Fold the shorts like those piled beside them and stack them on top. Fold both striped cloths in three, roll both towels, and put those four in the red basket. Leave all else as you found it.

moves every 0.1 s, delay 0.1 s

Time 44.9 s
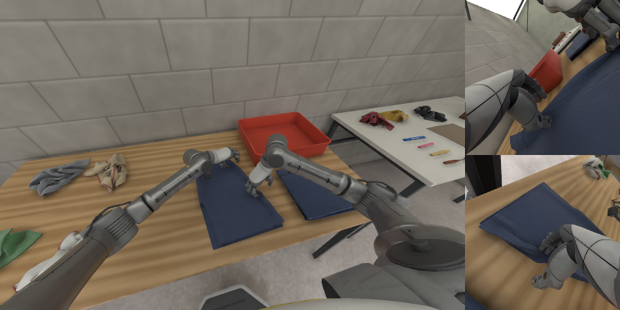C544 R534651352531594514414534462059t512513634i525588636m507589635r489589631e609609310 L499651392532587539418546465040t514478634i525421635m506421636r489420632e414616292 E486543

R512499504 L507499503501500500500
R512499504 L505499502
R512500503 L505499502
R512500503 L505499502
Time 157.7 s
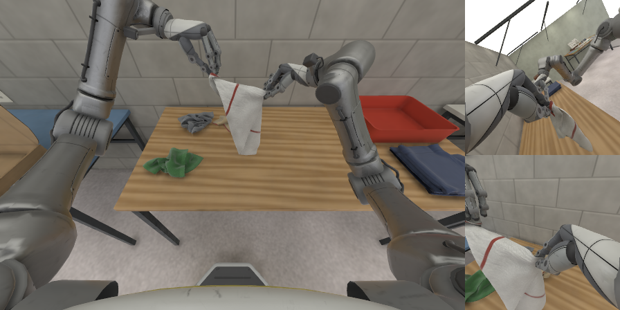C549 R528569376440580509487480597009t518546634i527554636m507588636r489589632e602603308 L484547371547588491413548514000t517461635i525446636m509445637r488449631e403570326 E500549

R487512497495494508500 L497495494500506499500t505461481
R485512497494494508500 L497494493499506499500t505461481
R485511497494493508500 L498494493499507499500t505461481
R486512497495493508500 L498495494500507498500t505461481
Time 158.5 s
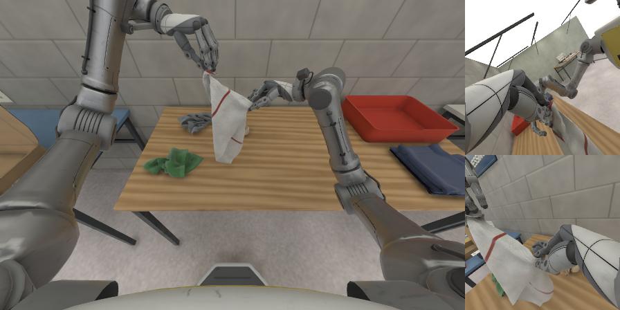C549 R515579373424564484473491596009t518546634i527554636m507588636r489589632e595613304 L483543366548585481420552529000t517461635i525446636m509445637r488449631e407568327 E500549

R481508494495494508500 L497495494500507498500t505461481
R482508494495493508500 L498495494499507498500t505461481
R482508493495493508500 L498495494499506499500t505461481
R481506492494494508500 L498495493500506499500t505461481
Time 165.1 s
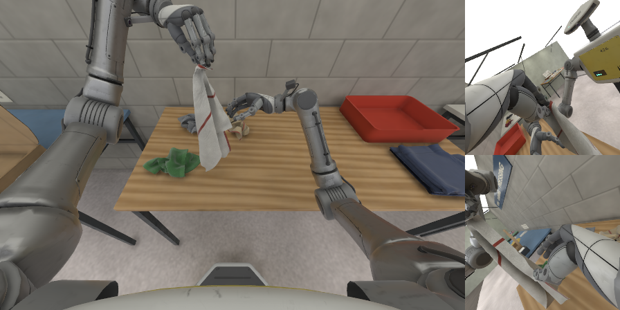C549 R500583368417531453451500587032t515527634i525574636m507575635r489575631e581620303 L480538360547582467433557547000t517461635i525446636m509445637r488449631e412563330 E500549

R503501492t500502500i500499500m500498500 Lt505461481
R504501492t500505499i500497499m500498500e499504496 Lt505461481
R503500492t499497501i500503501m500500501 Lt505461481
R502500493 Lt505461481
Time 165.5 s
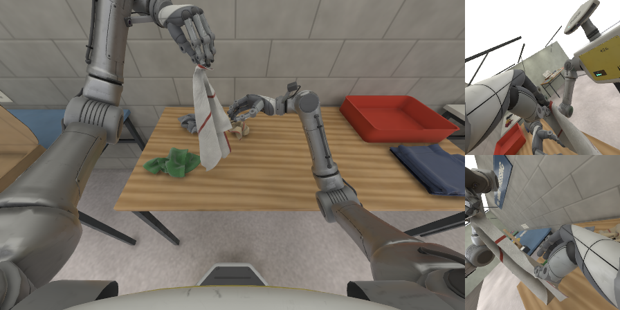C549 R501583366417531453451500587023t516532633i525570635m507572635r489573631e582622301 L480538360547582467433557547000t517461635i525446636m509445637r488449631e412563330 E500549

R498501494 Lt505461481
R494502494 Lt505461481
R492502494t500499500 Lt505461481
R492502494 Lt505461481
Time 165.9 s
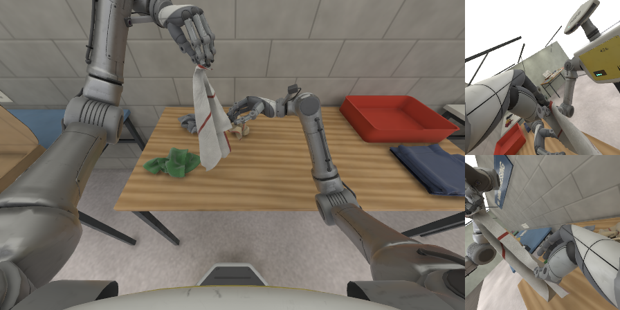C549 R500584364417531453451500587026t515530634i524572636m507573636r489573631e582623299 L480538360547582467433557547000t517461635i525446636m509445637r488449631e412563330 E500549

R492502494 Lt505461481
R492502494 Lt505461481
R492502494 Lt505461481
R493501494 Lt505461481
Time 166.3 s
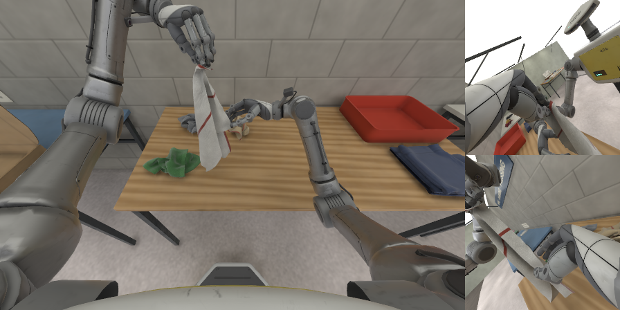C549 R497585362417531453451500587027t515529634i524572636m507573636r489573631e580625298 L480538360547582467433557547000t517461635i525446636m509445637r488449631e412563330 E500549

R496501496 Lt505461481
Lt505461481
Lt505461481
R500499499 Lt505461481
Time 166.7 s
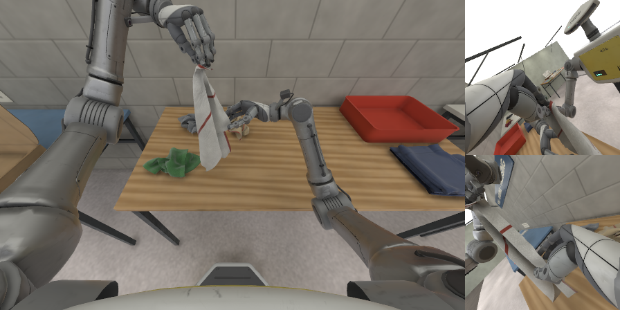C549 R495586361417531453451500587027t515529634i524572636m507573636r489573631e579625298 L480538360547582467433557547000t517461635i525446636m509445637r488449631e412563330 E500549

Lt505461481
Lt505461481
Lt505461481
R500499498 Lt505461481
Lt505461481
Lt505461481
Lt505461481
R500499499i500499500m500499500 Lt505461481
Rt501503500i500495500m500495500r500496500 Lt505461481
Rt501505500i500494500m500494500r500495500 Lt505461481
Ri500494500m500494500r500495500 Lt505461481
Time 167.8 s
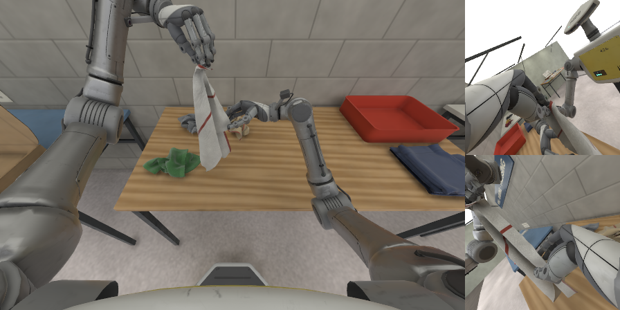C549 R495586360417531453451500587023t515531634i524569636m507570636r489571631e579625298 L480538360547582467433557547000t517461635i525446636m509445637r488449631e412563330 E500549

Rt501504501i500494500m500494500r500495500 Lt505461481
Rt501503501i500494500m500494500r500495500 Lt505461481
Rt501504500i500494500m500494500r500495500 Lt505461481
Rt501506500i500494500m500494500r500495500 Lt505461481
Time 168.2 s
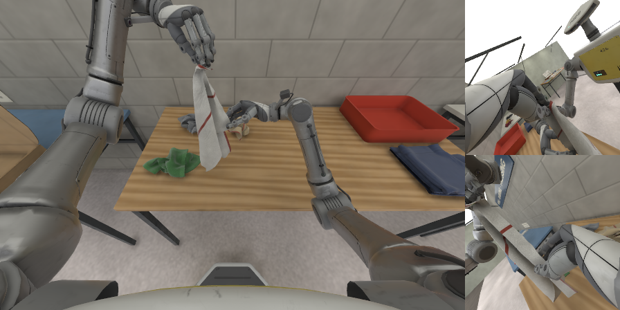C549 R495586360417531453451500587010t516536635i524562636m507562636r489564631e579625298 L480538360547582467433557547000t517461635i525446636m509445637r488449631e412563330 E500549

Rt501506500i500494500m500494500r500495500 Lt505461481
Rt501505500r500495500 Lt505461481
Rt501506499i500497499m500497499r500495500 Lt505461481
Rt501506499i500495498m500495499r500494500 Lt505461481
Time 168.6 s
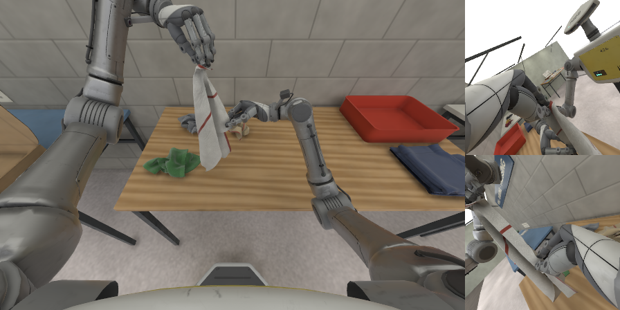C549 R495586360417531453451500587000t517541635i525556636m507556636r489558632e579625298 L480538360547582467433557547000t517461635i525446636m509445637r488449631e412563330 E500549

Rt501507499r500494500 Lt505461481
Rt500503499i500497499m500499499 Lt505461481
Rt502518494i497490497m499494497 Lt505461481
Rt504530487i495483493m499490495 Lt505461481
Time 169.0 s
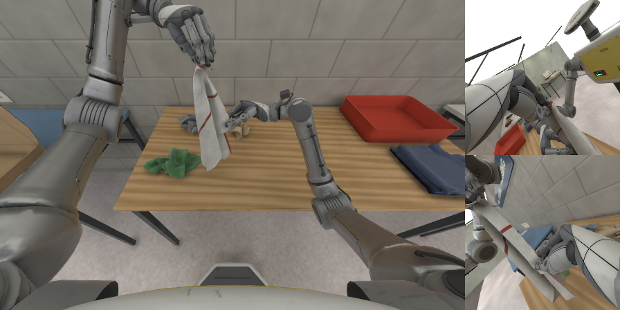C549 R495586360417531453451500587000t517542635i526556636m507555636r489552632e579625298 L480538360547582467433557547000t517461635i525446636m509445637r488449631e412563330 E500549

Rt505538481i494478490m499487494 Lt505461481
Rt505537481 Lt505461481
Rt505537481i492482491 Lt505461481
Rt505536482 Lt505461481
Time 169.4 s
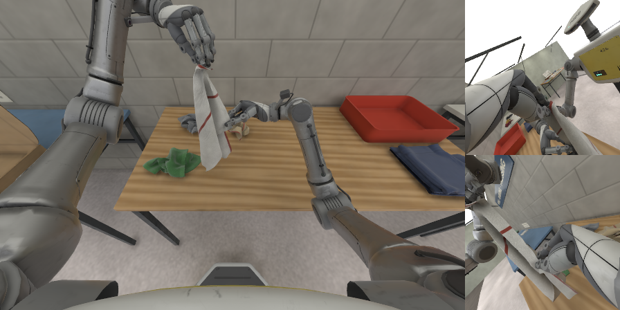C549 R495586360417531453451500587000t517544635i526552635m509554636r489551632e579625298 L480538360547582467433557547000t517461635i525446636m509445637r488449631e412563330 E500549

Rt505536481i494480490 Lt505461481
Rt505536481i493480490 Lt505461481
Rt505536481 Lt505461481
Rt505536482 Lt505461481
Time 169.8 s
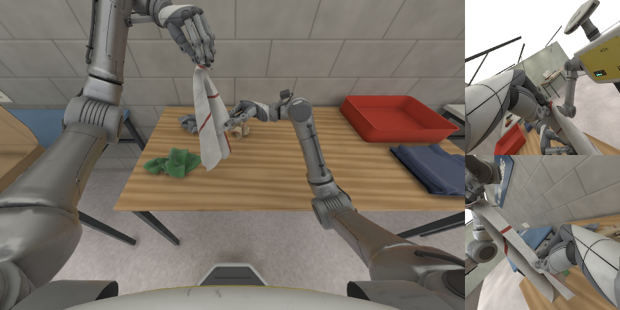C549 R495586360417531453451500587000t518545635i526553635m509554636r489551632e579625298 L480538360547582467433557547000t517461635i525446636m509445637r488449631e412563330 E500549

Rt505536482 Lt505461481
Rt505536481m496487493 Lt505461481
Rt505536482 Lt505461481
R501498499t505536482 Lt505461481
R510496500503503496500t505536482 L502501500501497501500t505461481
R521493502506506492500t505536481 L504503503501494501500t505461481
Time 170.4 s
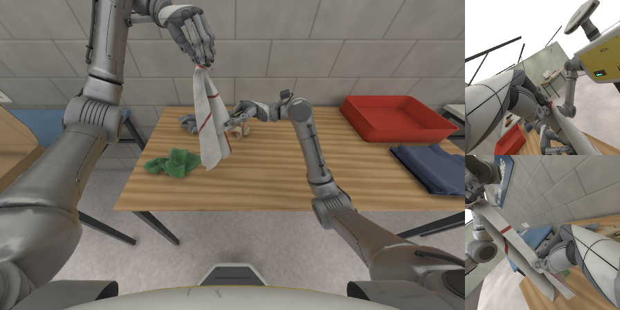C549 R495586360417531453451500587000t518545635i526553636m509555636r489551632e579625298 L480538360547582467433557547000t517461635i525446636m509445637r488449631e412563330 E500549

R527491503507507491500t505536481 L505505504501492502500t505461481
R528491504507508491500t505536481 L505505504500492502500t505461481
R526490504507508490500t505536481 L505505504501492502500t505461481
R525488503508508490500t505536481e516489504 L504504505501492502500t505461481
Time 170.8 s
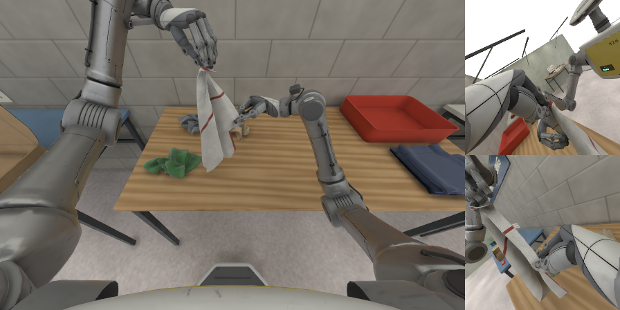C549 R504583363418544464459498591000t518546635i526554636m509554636r489551632e587622298 L482540362548583472427555541000t517461635i525446636m509445637r488449631e410565329 E500549

R524487503508508490500t505536481 L504504504501492502500t505461481
R523487503507508490500t505536482 L504504504501492501500t505461481
R522486504507508490500t505536482 L505504504501491501500t505461481
R521486504507508490500t505536482 L505504504501491502500t505461481
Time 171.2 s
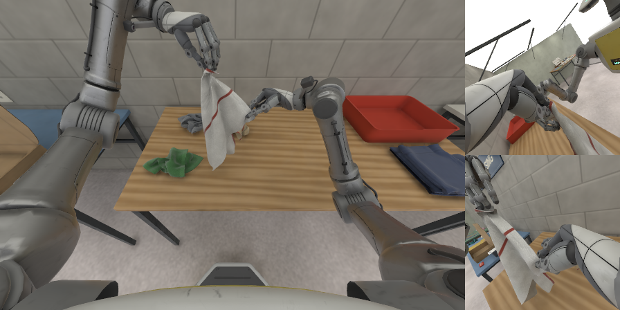C549 R515579365422559479470493595000t518546635i526554636m509554636r489551632e594617300 L484542365548585478422553533000t517461635i525446636m509445637r488449631e408567328 E500549

R520485503507508490500t505536481 L504505504500492502500t505461481
R519485503507508490500t505536481 L504505504500492502500t505461481
R518484503508508490500t505536481 L504504505501492502500t505461481
R517483503508508490500t505536482 L504504505501492502500t505461481
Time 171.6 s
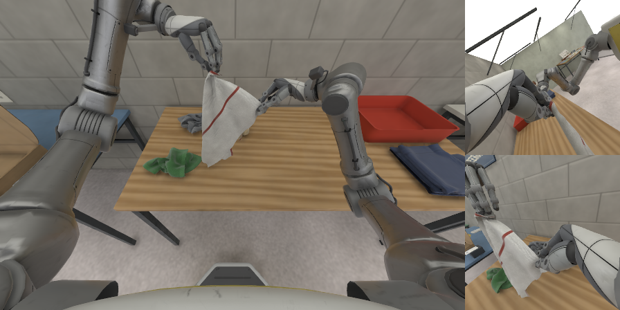C549 R524574368429571495480487597000t518546635i526554636m509554636r489551632e601611302 L486545368548586484417550523000t517461635i525446636m509445637r488449631e406568327 E500549

R516482503507508490500t505536481 L504504504501492502500t505461481
R516482504507508490500t505536481 L505505504501491502500t505461481
R514482504507508489500t505535481i493478489 L505504504501491502500t505461481
R512482503507508490500t505535481 L504504504501492501500t505461481e496502498
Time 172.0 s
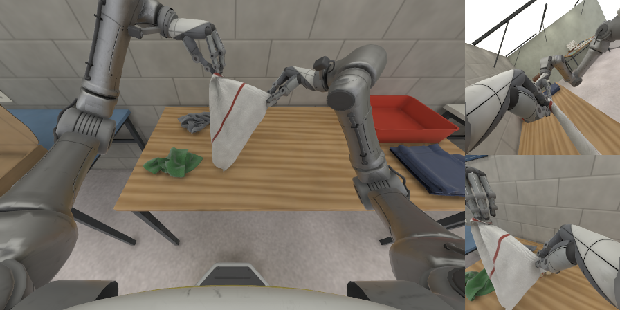C549 R531568370440580510489479597000t518546635i526554636m509554636r489551632e606604305 L488547371547588491413548513000t517461635i525446636m509445637r488449631e405569326 E500549

R512480503507508490500t505535481 L504504504501492501500t505461481e495500498
R511480503507508490500t504535482 L504505504501492502500t505461481
R510480503508508490500t504535482 L504504504501492502500t505461481
R508481503508508490500t504535482 L504504504501492502500t505461481
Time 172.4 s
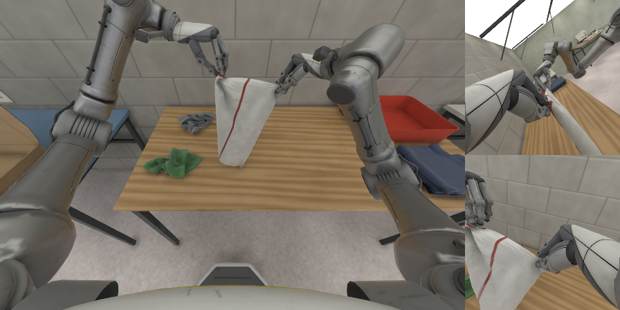C549 R537560373454585525496470595000t518546634i526555636m509554636r489551632e608595308 L490549373545589497411545504000t517461635i525446636m509445637r488449631e403570325 E500549

R507480504507508490500t504535482 L504504505501492502500t505461481
R506480503506508490500t504535482 L504504505501492502500t505461481
R504486502505505493500t504535482 Lt505461481
Rt504535482 L500500500500498500500t505461481
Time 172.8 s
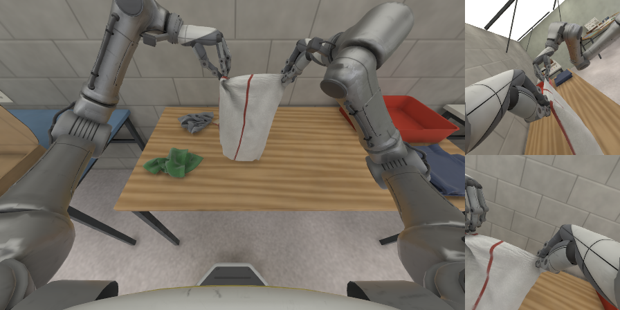C549 R540553375470588538502461592000t518547634i526555636m509554636r489551632e609586313 L492551376543590503410543494000t517461635i525446636m509445637r488449631e402570325 E500549

Rt504535482 L499500499500499500500t505461481
Rt504535482 Lt505461481
R501499498t504535482 L499499498t505461481
Rt504535482 Lt505461481
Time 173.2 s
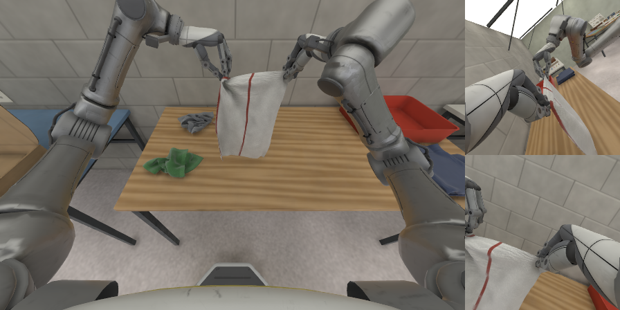C549 R541551376473587540502459591000t518547634i526555636m509554636r489551632e609585313 L492552376543590504410543492000t517461635i525446636m509445637r488449631e401571325 E500549

Rt504535482 Lt505461481
Rt504535482 Lt505461481
Rt504535482 Lt505461481
Rt504535482 Lt505461481
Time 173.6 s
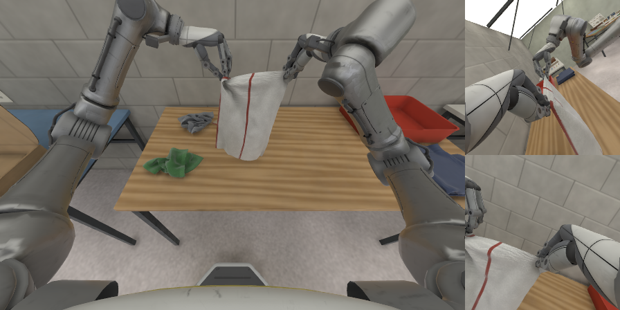C549 R541551376473587540502459591000t518547634i526555636m509554636r489551632e609585313 L492552376543590504410543492000t517461635i525446636m509445637r488449631e401571325 E500549

Rt504535482 Lt505461481
Rt504535482 Lt505461481
Rt504535482 Lt505461481
Rt504535482 Lt505461481
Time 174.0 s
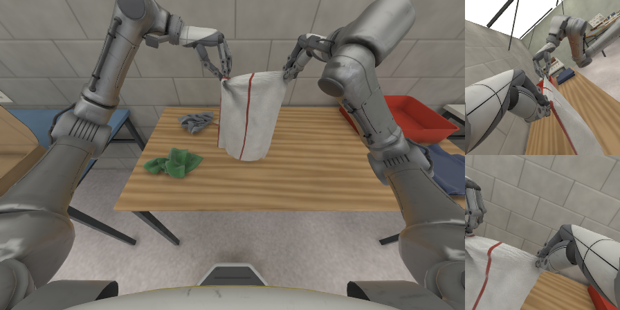C549 R541551376473587540502459591000t518547634i526555636m509554636r489551632e609585313 L492552376543590504410543492000t517461635i525446636m509445637r488449631e401571325 E500549

Rt504535482 Lt505461481
Rt504535482 Lt505461481
Rt504535482 Lt505461481
Rt504535482 Lt505461481
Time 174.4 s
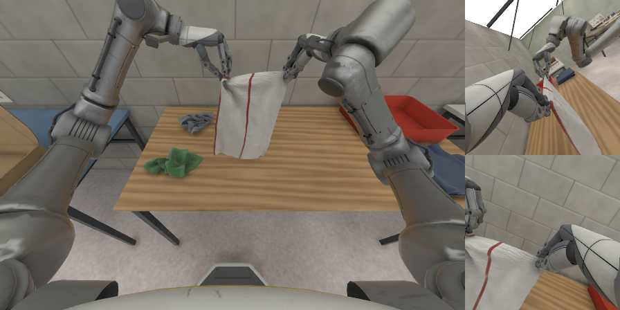C549 R541551376473587540502459591000t518547634i526555636m509554636r489551632e609585313 L492552376543590504410543492000t517461635i525446636m509445637r488449631e401571325 E500549

Rt504535482 Lt505461481
Rt504535482 Lt505461481
Rt504535482 Lt505461481
Rt504535482 Lt505461481
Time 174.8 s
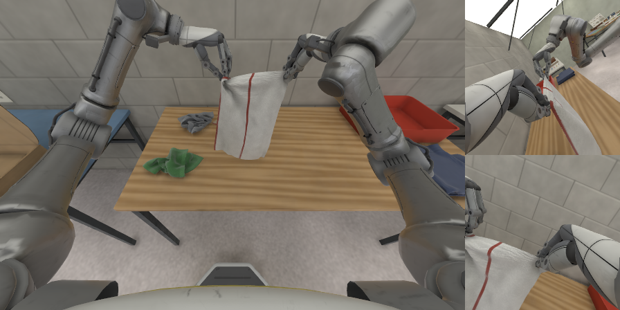C549 R541551376473587540502459591000t518547634i526555636m509554636r489551632e609585313 L492552376543590504410543492000t517461635i525446636m509445637r488449631e401571325 E500549

Rt504535482 Lt505461481
Rt504535482 Lt505461481
Rt504535482 Lt505461481
Rt504535482 Lt505461481
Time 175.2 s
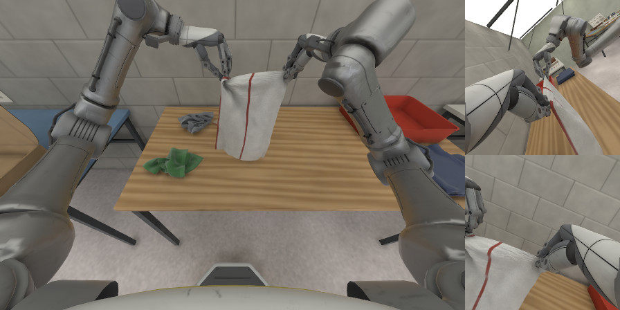C549 R541551376473587540502459591000t518547634i526555636m509554636r489551632e609585313 L492552376543590504410543492000t517461635i525446636m509445637r488449631e401571325 E500549

Rt504535482 Lt505461481
Rt504535482 Lt505461481
Rt504535482 Lt505461481
Rt504535482 Lt505461481
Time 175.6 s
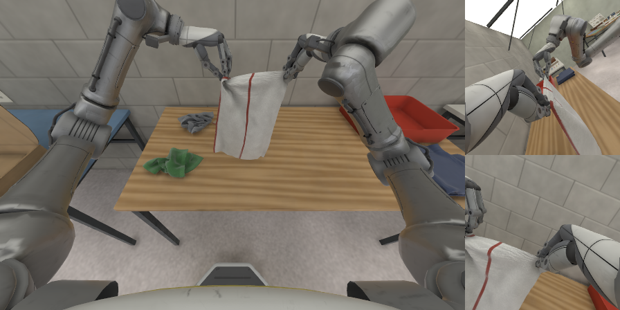C549 R541551376473587540502459591000t518547634i526555636m509554636r489551632e609585313 L492552376543590504410543492000t517461635i525446636m509445637r488449631e401571325 E500549

Rt504535482 Lt505461481
Rt504535482 Lt505461481 B500496500
Rt504535482 Lt505461481 B500489500
Rt504535482 Lt505461481 B499479500
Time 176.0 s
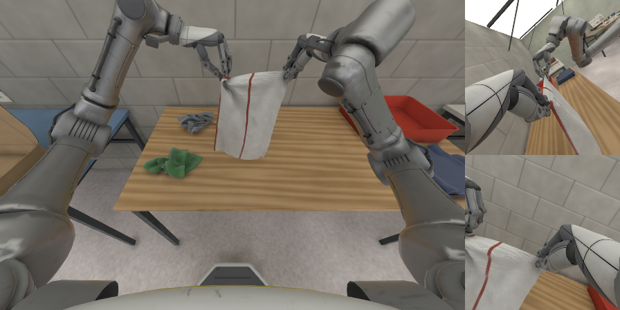C549 R541551376473588540502459591000t518547634i526555636m509554636r489551632e609585313 L492552376543590504410543492000t517461635i525446636m509445637r488449631e402571325 E500549

Rt504535482 Lt505461481 B499471500
Rt504535482 Lt505461481 B499462500
Rt504535482 Lt505461481 B499455500
Rt504535482 Lt505461481 B498448500
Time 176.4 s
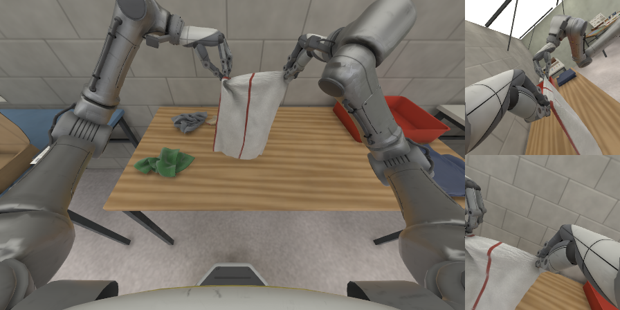C549 R541551376473588540502459591000t518547634i526555636m509554636r489551632e608585313 L492552376543590504410543492000t517461635i525446636m509445637r488449631e400571325 E500549

Rt504535482 Lt505461481 B498442500
Rt504535482 Lt505461481 B498438499
Rt504535482 Lt505461481 B498433499
Rt504535482 Lt505461481 B497430500
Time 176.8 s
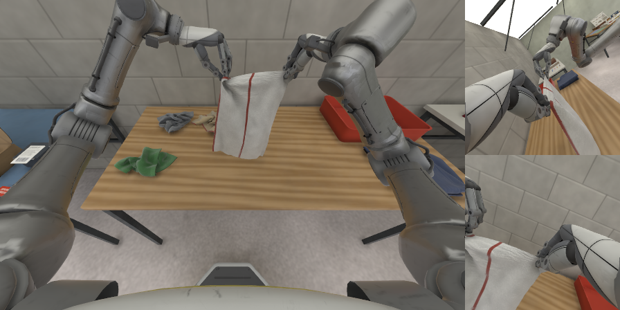C549 R541551376473588540502459591000t518547634i526555636m509554636r489551632e606585313 L492552376543590504410543492000t517461635i525446636m509445637r488449631e398571325 E500549

Rt504535482 Lt505461481 B498427500
Rt504535482 Lt505461481 B498426500
Rt504535482 Lt505461481 B498425499
Rt504535482 Lt505461481 B497426500
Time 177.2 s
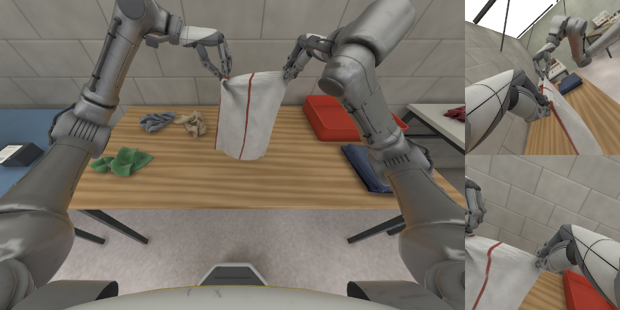C549 R541551376473587540502459591000t518547634i526555636m509554636r489551632e605585313 L492552376543590504410543492000t517461635i525446636m509445637r488449631e398571325 E500549

Rt504535482 Lt505461481 B497429499
Rt504535482 Lt505461481 B498432500
Rt504535482 Lt505461481 B498436500
Rt504535482 Lt505461481 B498440500
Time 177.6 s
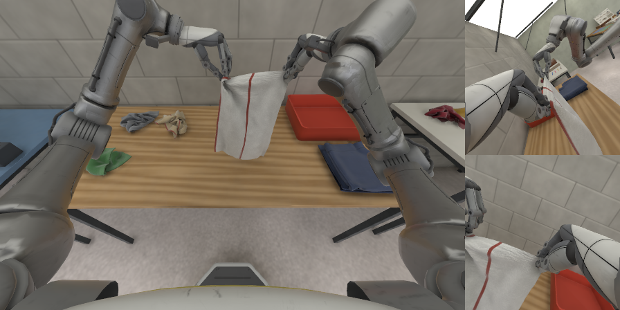C549 R541551376473587540502459591000t518547634i526555636m509554636r489551632e605585313 L492552376542590504410543492000t517461635i525446636m509445637r488449631e397571325 E500549

Rt504535482 Lt505461481 B498446499
Rt504535482 Lt505461481 B499453499
Rt504535482 Lt505461481 B499460500
R497499499t504535482 Lt505461481 B499468500
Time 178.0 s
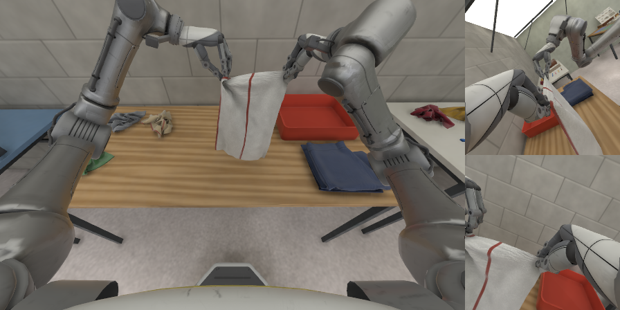C549 R541551376473587540502459591000t518547634i526555636m509554636r489551632e606585313 L492552376542590504410543492000t517461635i525446636m509445637r488449631e398571325 E500549

Rt504535482 Lt505461481 B499477500
Rt504535482 Lt505461481 B499485500
Rt504535482 Lt505461481
Rt504535482 Lt505461481
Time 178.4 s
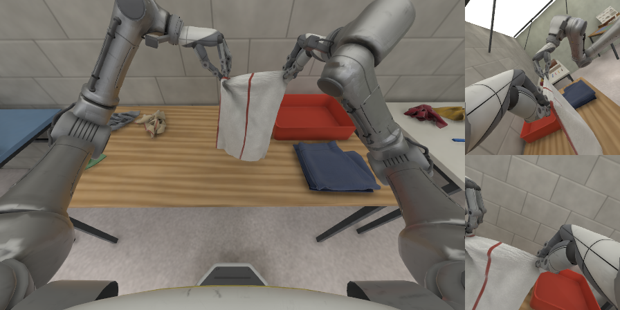C549 R541551376473587540502459591000t518547634i526555636m509554636r489551632e608585313 L492552376542590504410543492000t517461635i525446636m509445637r488449631e400571324 E500549

Rt504535482 Lt505461481
Rt504535482 Lt505461481
Rt504535482 Lt505461481
Rt504535482 Lt505461481
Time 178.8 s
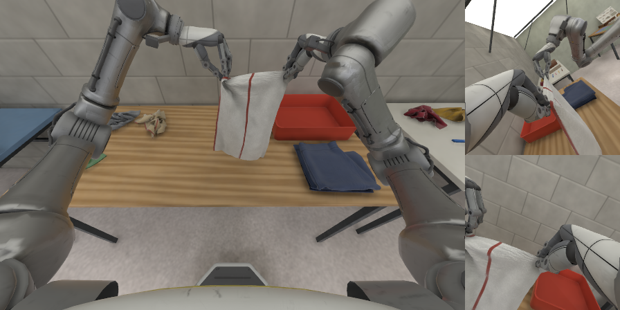C549 R541551376473588540502459591000t518547634i526555636m509554636r489551632e609585313 L492552376543590504410543492000t517461635i525446636m509445637r488449631e402571324 E500549

Rt504535482 Lt505461481
Rt504535482 Lt505461481
Rt504535482 Lt505461481
Rt504535482 Lt505461481
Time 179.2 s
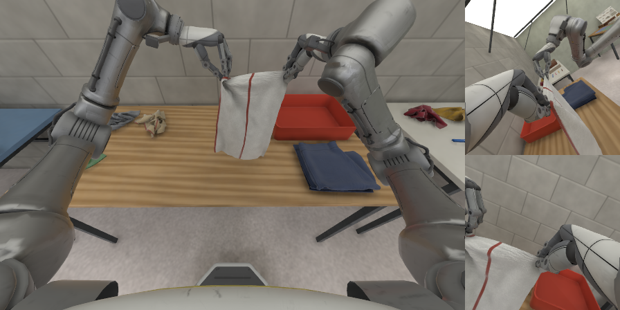C549 R541551376473587540502459591000t518547634i526555636m509554636r489551632e609585313 L492552376543590504410543492000t517461635i525446636m509445637r488449631e401571325 E500549

Rt504535482 Lt505461481
R500499499500500500500t504535482 L500499498500500500500t505461481
Rt504535482 Lt505461481
Rt504535482 Lt505461481
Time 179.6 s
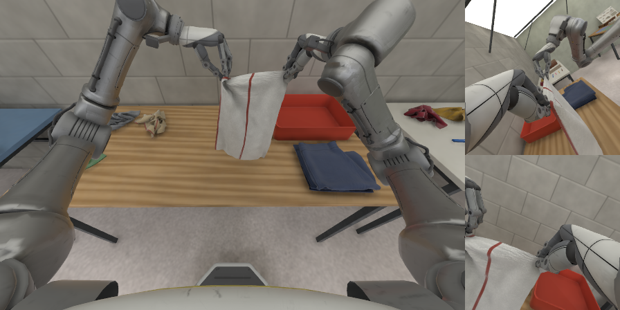C549 R541551376473588540502459591000t518547634i526555636m509554636r489551632e609585313 L492552376543590504410543492000t517461635i525446636m509445637r488449631e401571325 E500549

Rt504535482 Lt505461481
Rt504535482 L499499499t505461481
Rt504535482 Lt505461481
Rt504535482 Lt505461481
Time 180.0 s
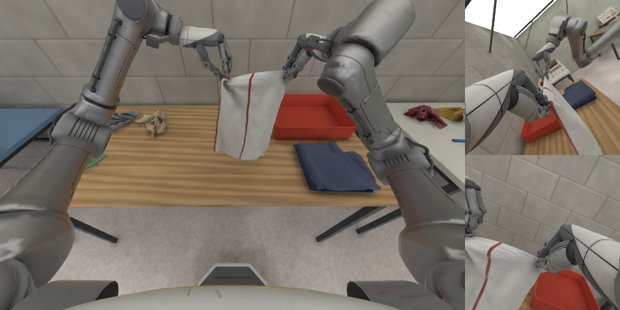C549 R541551376473588540502459591000t518547634i526555636m509554636r489551632e609585313 L492552376543590504410543491000t517461635i525446636m509445637r488449631e401571325 E500549

Rt504535482 Lt505461481
Rt504535482 Lt505461481
Rt504535482 Lt505461481
Rt504535482 Lt505461481
Rt504535482 Lt505461481
Rt504535482 Lt505461481
Rt504535482 Lt505461481
